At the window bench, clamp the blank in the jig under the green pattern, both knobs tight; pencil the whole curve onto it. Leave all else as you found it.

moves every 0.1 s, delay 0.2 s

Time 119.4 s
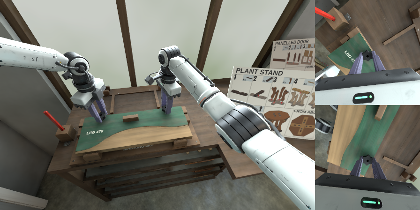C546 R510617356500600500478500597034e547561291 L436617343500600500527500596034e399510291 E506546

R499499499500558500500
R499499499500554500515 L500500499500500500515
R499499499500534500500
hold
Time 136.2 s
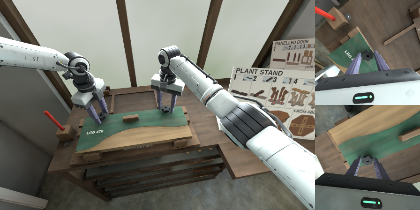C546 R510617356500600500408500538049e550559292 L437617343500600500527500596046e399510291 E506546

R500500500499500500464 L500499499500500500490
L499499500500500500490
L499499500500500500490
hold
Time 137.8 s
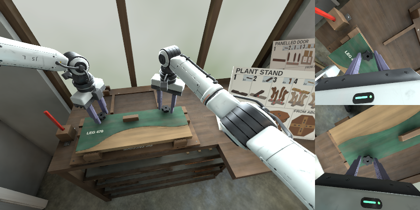C546 R510617356500600500408500538049e550559292 L436617343500600500527500596049e399510291 E506546

R500500500500500500460 L500500500500500500460
R501500499500500499490 L500501499500500500490
R500500499500500499490 L500501499500500500490
R500500499500500499490 L500501499500500500490
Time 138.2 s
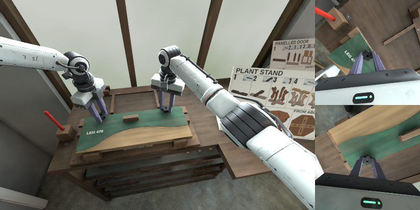C546 R510617356499600500408499538034e550559292 L437617343500600500527500596034e399510291 E506546

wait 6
L500501499500505500500
R501500499500500500515 L500501499500509500515
L500501499500507500500
hold
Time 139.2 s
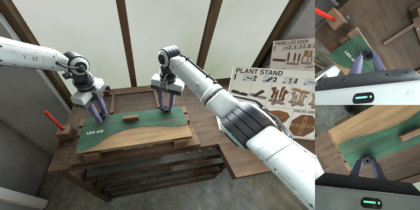C546 R510617356500600500408500538034e550559292 L437617343500600500529500596034e399510291 E506546

hold
R500500500
L500499501
R499500501500500500460 L500499501500500500460
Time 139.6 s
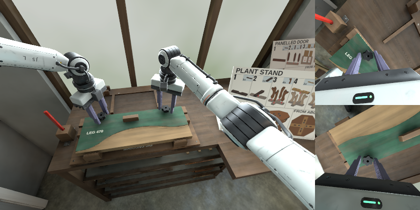C546 R510617356500600500408500538049e550559292 L437617343500600500535500594049e399511291 E506546

R500499500500500500460 L500499501500500500460
R500500500500500500460 L500500500500500500460
R500500500500500500460 L500500500500500500460
R501501500500500500490 L500500499500500500490
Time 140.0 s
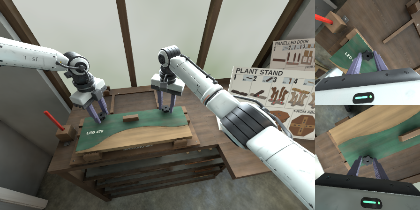C546 R510617356500600500408500538035e550559292 L437617343500600500535500594035e399511291 E506546

R501501500500500500490 L500500499500500500490
R501501500500500500490 L500500499500500500490
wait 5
R501501500500500500515 L500500499500500500515
hold
hold
hold
R499499500
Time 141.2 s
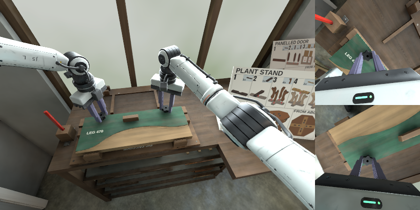C546 R510617356500600500408500538044e550559292 L437617343500600500535500594038e399510291 E506546

L500500501
R499499500500500500460 L500500501500500500460
R500500500500500500460 L500500500500500500460
R500500500500500500460 L500500500500500500460
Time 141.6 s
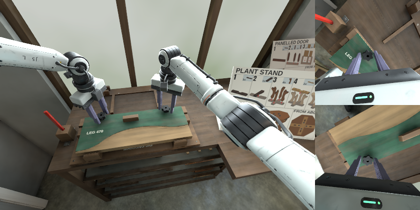C546 R510617356500600500408500538049e550559292 L437617343500600500535500594049e399511291 E506546

hold
R501500499499500499465
L500500499500500500465
hold
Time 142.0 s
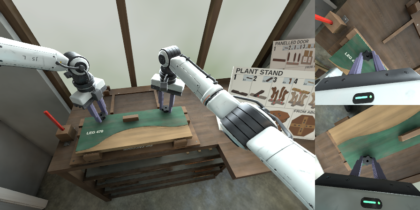C546 R510617356500600500408499538034e550559292 L437617343500600500535500594035e399510291 E506546

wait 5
R501500500500500500515 L500500499500500500515
hold
hold
hold
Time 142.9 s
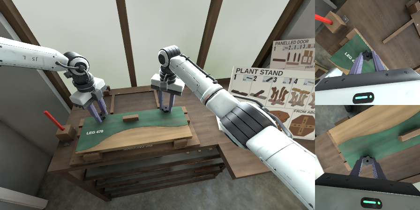C546 R510617356500600500407500538034e550559292 L437617343500600500535500594034e399510291 E506546

hold
R499500500 L500500501
R499500500500500500460 L500500501500500500460
R499500500500500500460 L500500500500500500460
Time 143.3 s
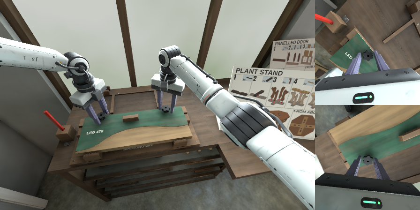C546 R510617356500600500408500538049e550559292 L437617343500600500535500594049e399510291 E506546

R500500500500500500460 L500500500500500500460
R500500500500500500463
L500500499500500501465
hold
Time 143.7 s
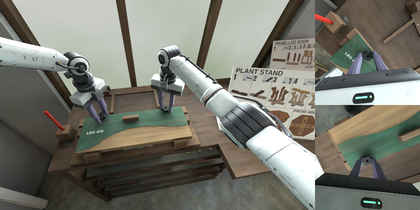C546 R510617356500600500408500538035e550559292 L437617343501600500535500594035e399510291 E506546

hold
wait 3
R501500500500500500515 L500500499499500500515
hold
hold
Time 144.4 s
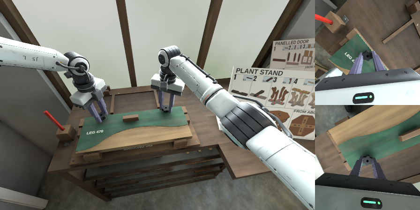C546 R510617356500600500408500538034e550559292 L437617343500600500535500594034e399510291 E506546

hold
hold
L500500501
R499500500500500500460 L500500501500500500460
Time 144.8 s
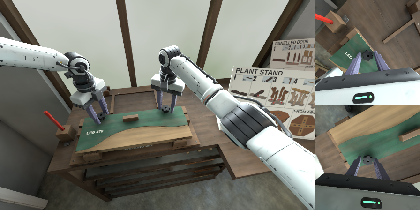C546 R510617356500600500408500538049e550559292 L437617343500600500535500594049e399510291 E506546

R499500500500500500460 L500500500500500500460
R500499500500500500460 L500500500500500500460
R500499500500500500460 L500500500500500500460
L500500500500500500490
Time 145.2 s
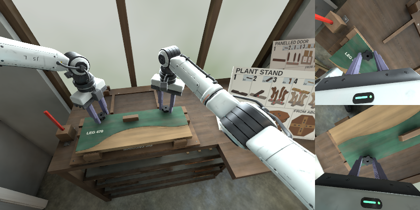C546 R510617356500600500408500538035e550559292 L437617343500600500535500594035e399511291 E506546

L499500500500500500490
L499500500500500500490
hold
hold
hold
hold
hold
hold
hold
R500500500
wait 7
R500500500500500500515 L500500500500500500515
hold
hold
hold
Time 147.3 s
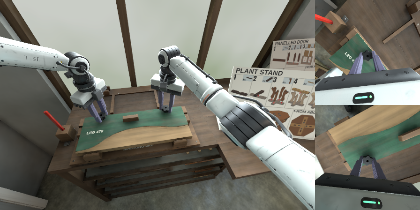C546 R510617356500600500408500538034e549559292 L437617343500600500535500594034e399511291 E506546

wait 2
R500500500500500500460 L500500500500500500460
R500500500500500500460 L500500500500500500460
R500500500500500500460 L500500500500500500460
hold
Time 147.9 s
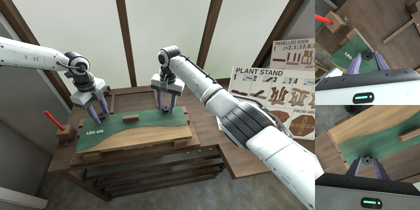C546 R510617356500600500408500538049e549559292 L437617343500600500535500594049e399511291 E506546

R500500500500500500463 L500500500500500500460
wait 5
R500500500500500500515 L500500500500500500515
hold
hold
hold
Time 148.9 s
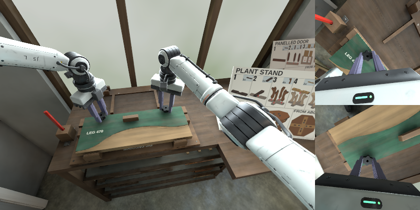C546 R510617356500600500408500538034e549559292 L437617343500600500535500594034e399511291 E506546

hold
hold
R500500500500500500460 L500500500500500500460
R500500500500500500460 L500500500500500500460
R500500500500500500460 L500500500500500500460
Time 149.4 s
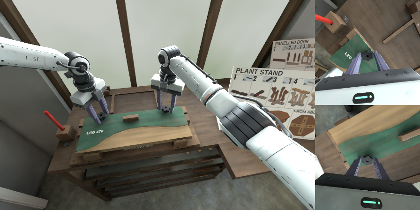C546 R510617356500600500408500538049e549559292 L437617343500600500535500594049e399511291 E506546

R500500500500500500460
R500500500500500500490
R500500500500500500490 L500500499500500500465
R500500500500500500490
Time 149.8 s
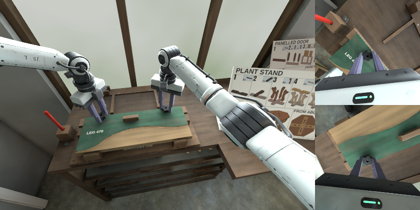C546 R510617356500600500408500538034e549559292 L437617343500600500535500594035e399511291 E506546

hold
hold
hold
hold
R500500500500500500515 L500500500500500500515
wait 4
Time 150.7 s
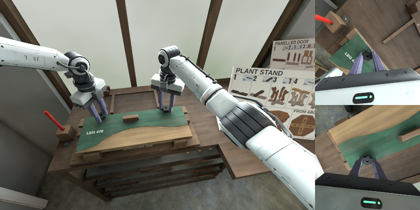C546 R510617356500600500408500538049e549559292 L437617343500600500535500594034e399511291 E506546

hold
R500500500500500500460 L500499500500500500460
R500500500500500500460 L500499500500500500460
R500500500500500500460 L500500500500500500460
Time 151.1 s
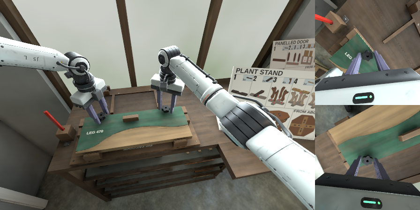C546 R510617356500600500408500538049e549559292 L437617343500600500535500594049e399511291 E506546

hold
L500500500500500500460
R500500500500500500465 L500500500500500500490
L500500500500500500490
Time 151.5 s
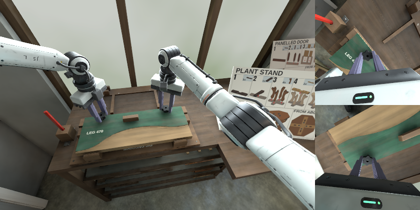C546 R510617356500600500408500538035e549559292 L437617343500600500535500594035e399510291 E506546

L500500500500500500490
hold
hold
hold
hold
hold
R500500500500500500515 L500500500500500500515
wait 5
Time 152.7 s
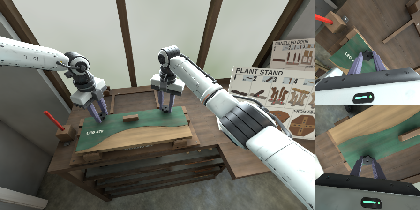C546 R510617356500600500408500538047e549559292 L437617343500600500535500594049e399511291 E506546

R500500500500500500460 L500500500500500500460
R500500500500500500460 L500500500500500500460
R500500500500500500460 L500500500500500500460
R500500500500500500460 L500500500500500500460
R500500500500500500490
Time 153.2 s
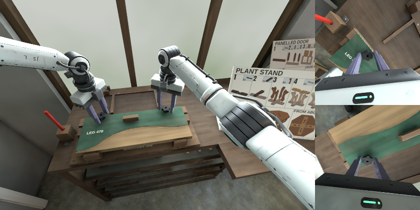C546 R510617356500600500408500538035e549559292 L437617343500600500535500594035e399510291 E506546

R500500500500500500490
R500500500500500500490
hold
hold
hold
hold
R500500500500500500515 L500500500500500500515
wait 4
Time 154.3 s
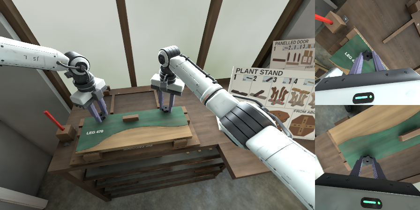C546 R510617356500600500408500538050e549559292 L437617343500600500535500594050e399511291 E506546

hold
R500500500500500500460 L500500500500500500460
R500500500500500500460 L500500500500500500460
R500500500500500500460 L500500500500500500460
L500500500500500500460
L500500500500500500490
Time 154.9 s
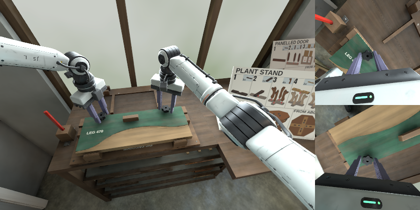C546 R510617356500600500408500538049e549559292 L437617343500600500535500594035e399511291 E506546

R500500500500500500465 L500500500500500500490
L500500500500500500490
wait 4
R500500500500500500515 L500500500500500500515
hold
hold
hold
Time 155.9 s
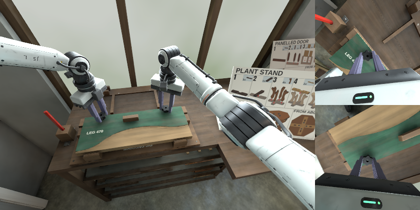C546 R510617356500600500408500538034e549559292 L437617343500600500535500594034e399511291 E506546

hold
hold
R500500500500500500460 L500500500500500500460
R500500500500500500460 L500500500500500500460
R500500500500500500460 L500500500500500500460
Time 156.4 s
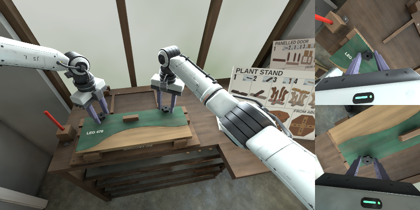C546 R510617356500600500408500538049e549559292 L437617343500600500535500594049e399511291 E506546

hold
L500500500500500500490
R500500500500500500465 L500500500500500500490
L500500500500500500490
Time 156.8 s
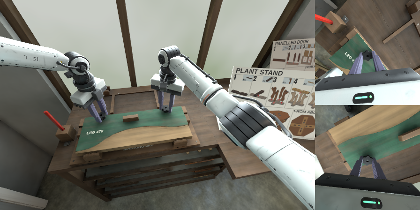C546 R510617356500600500408500538034e549559292 L437617343500600500535500594034e399511291 E506546

hold
hold
hold
hold
R500500500500500500515 L500500500500500500515
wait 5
R500500500500500500460 L500500500500500500460
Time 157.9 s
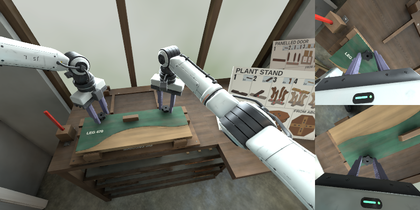C546 R510617356500600500408500538049e549559292 L437617343500600500535500594049e399511291 E506546

R500500500500500500460 L500500500500500500460
R500500500500500500460 L500500500500500500460
L500500500500500500463
R500500500500500500465
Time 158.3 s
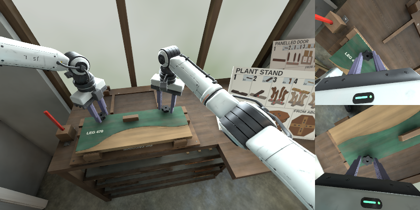C546 R510617356500600500408500538042e549559292 L437617343500600500535500594035e399510291 E506546

hold
hold
hold
hold
hold
R500500500500500500515 L500500500500500500515
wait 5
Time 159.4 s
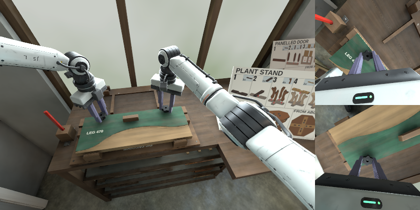C546 R510617356500600500408500538049e549559292 L437617343500600500535500594049e399510291 E506546

R500500500500500500460 L500500500500500500460
R500500500500500500460 L500500500500500500460
R500500500500500500460 L500500500500500500460
hold
L500500500500500500465
R500500500500500500490
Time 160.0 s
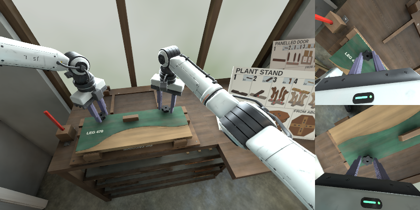C546 R510617356500600500408500538037e549559292 L437617343500600500535500594035e399510291 E506546

R500500500500500500490
R500500500500500500490
hold
hold
hold
hold
R500500500500500500515 L500500500500500500515
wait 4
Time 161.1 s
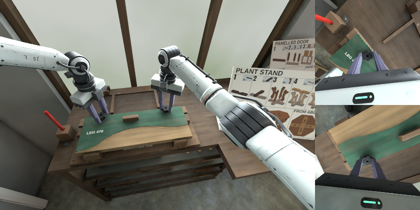C546 R510617356500600500408500538034e549559292 L437617343500600500535500594049e399510291 E506546

hold
R500500500500500500460 L500500500500500500460
R500500500500500500460 L500500500500500500460
R500500500500500500460 L500500500500500500460
L500500500500500500460
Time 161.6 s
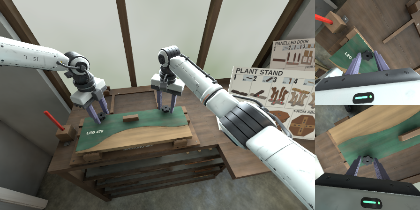C546 R510617356500600500408500538049e549559292 L437617343500600500535500594046e399510291 E506546

R500500500500500500460 L500500500500500500490
R500500500500500500490 L500500500500500500490
R500500500500500500490 L500500500500500500490
R500500500500500500490
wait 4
L500500500500524500500
L499500500500548500500
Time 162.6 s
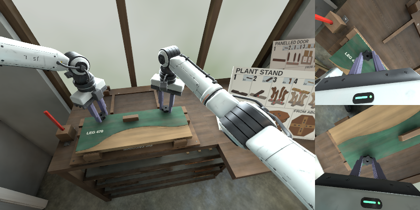C546 R510617356500600500408500538034e549559292 L437617343500600500535500594034e399510291 E506546

L500500500500557500500
L500500500501557500500e492509498
L500500500500558500500
L500500500500558500500
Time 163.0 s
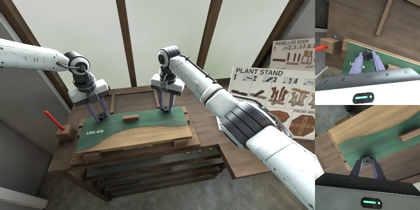C546 R510617356500600500408500538034e549559292 L437617343500600500591500541034e397514291 E506546

L500500500500558499500
L500500500500558500500
L500500500500558500500
L501500500500558499500e500500500
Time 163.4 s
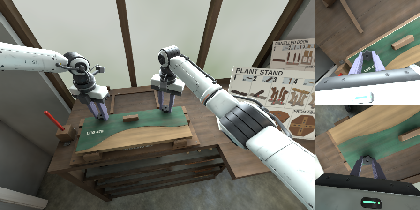C546 R510617356500600500408500538034e549559292 L436617343500600500590500456034e395516290 E506546

L501500500500558500500
L501500500500558500500
L501500500500557499500e500500500
L501500499500558500500
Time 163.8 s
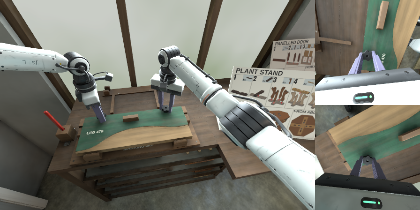C546 R510617356500600500408500538034e549559292 L436617343500600500525500403034e395516290 E506546

L501500499500558500500
L501500499499558500500e500500500
L501499499499558500500
L501499499500558500500e501498500
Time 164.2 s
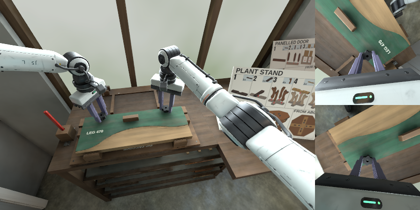C546 R510617356500600500408500538034e549559292 L436617344500600500451500413034e395516290 E506546

L501499499500558500500
L501499499499558500500e501499500
L500499499500557500500
L500499498500554500515e500499500
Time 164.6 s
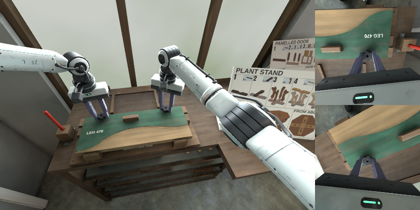C546 R510617356500600500408500538034e549559292 L437617344500600500400500493034e395516290 E506546

L500499498500534500500
hold
hold
L500499499500500500500
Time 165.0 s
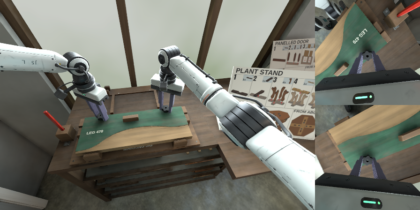C546 R510617356500600500408500538034e549559292 L437617344500600500410500543034e395516290 E506546

hold
L500501500500496500500
L500500500500475500500
L500500500500454500500
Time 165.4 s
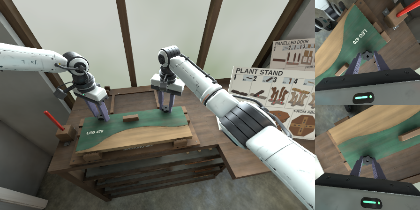C546 R510617356500600500408500538034e549559292 L437617343500600500409500541049e395516290 E506546

L500500500499444500500
L500500500499442500500
L500500500500442500500e505493501
L500500500500442500500
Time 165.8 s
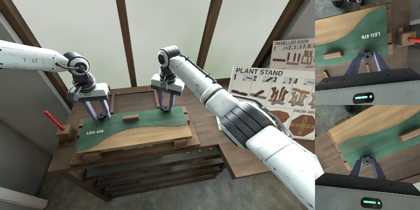C546 R510617356500600500408500538034e549559292 L437617343500600499406500466049e398512291 E506546

L500500500500443500500
L500500501500443500500
L500499500500442500500
L499500500500442500500e502497500
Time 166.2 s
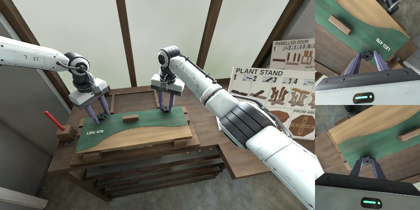C546 R510617356500600500408500538034e549559292 L437617343500600500465500406049e401509291 E506546

L500500500500442500500e500500500
L500500500500442500500e499502500
L500499500500443500500e500500500
L500500499500443500500e499501500
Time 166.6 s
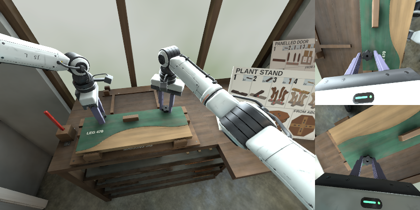C546 R510617356500600500408500538034e549559292 L437617343500600500550500413049e402507292 E506546

L500500500500442500500e501499500
L500500500500442500500e500501500
L500500501500442500500e501499500
L500500500500442500500e500500500
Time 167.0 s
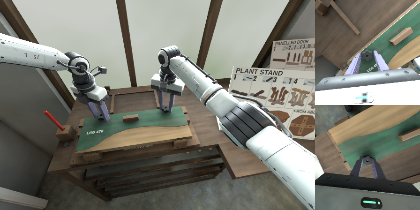C546 R510617356500600500408500538034e549559292 L436617343500600500596500472049e402507292 E506546

L500500500500442500500e499500500
L500500499500442500500e499500500
L500500500500443500500e500500500
L500500500500443500500e501500500
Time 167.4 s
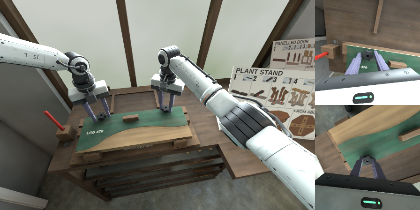C546 R510617356500600500408500538034e549559292 L436617343500600500583500556049e402508291 E506546

L500500500500442500500e499501500
L500500500500446500460e500500500
L500500500500466500460
L500500500500488500460
